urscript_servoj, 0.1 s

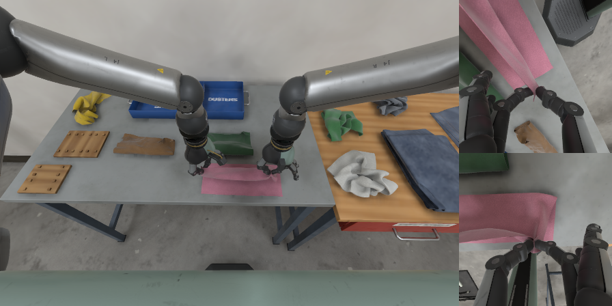R joints 106 29 -122 114 -62 4 -98, 459 -142 95, -1 0 -100, 0 -100 0, 0, tips 0 -11 143, 23 88 141, 0 5 144, -23 78 145. L joints 107 20 -123 110 -60 6 139, 469 89 95, -1 0 -100, -79 62 0, 0, tips 0 9 144, 23 -77 146, 0 -7 146, -23 -78 145. Torso joints 809. Base. Head 0 54. Camera 129 0 665, 58 0 -81, 0 -100 0
servoj([1.8564, 0.5051, -2.1380, 1.9952, -1.0886, 0.0643, -1.7125]) # right
rq_move(255) # right
set_thumb([0.000, -0.011, 0.143]) # right
set_index([0.023, 0.088, 0.141]) # right
set_middle([0.000, 0.005, 0.144]) # right
set_ring([-0.023, 0.078, 0.145]) # right
servoj([1.8625, 0.3476, -2.1402, 1.9116, -1.0413, 0.1118, 2.4201]) # left
rq_move(255) # left
set_thumb([0.000, 0.009, 0.144]) # left
set_index([0.023, -0.077, 0.146]) # left
set_middle([0.000, -0.007, 0.146]) # left
set_ring([-0.023, -0.078, 0.145]) # left
set_torso([0.809])
set_base([0.000, 0.000, 0.0000])
set_head([-0.0007, 0.9487])

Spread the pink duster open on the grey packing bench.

servoj([1.8922, 0.4964, -2.1199, 1.9360, -1.1147, 0.1339, -1.7543]) # right
set_thumb([0.000, 0.000, 0.138]) # right
set_index([0.023, 0.089, 0.140]) # right
set_middle([0.000, -0.011, 0.136]) # right
servoj([1.8938, 0.3440, -2.1236, 1.8501, -1.0666, 0.1782, 2.3716]) # left
set_thumb([0.000, -0.002, 0.139]) # left
set_index([0.023, -0.078, 0.145]) # left
set_middle([0.000, 0.014, 0.135]) # left
set_head([-0.0026, 0.9487])
